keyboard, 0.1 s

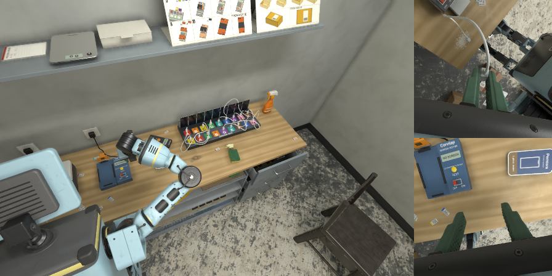R -323 932 581, -12 96 24, 91 1 40, 55. L -837 858 340, 35 93 -14, 75 -37 -55, 10. Base. Camera 2036, 5 78 62, 100 -6 0

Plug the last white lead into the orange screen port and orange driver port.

L> a1 r26 w6 i5 e4 l1 x10
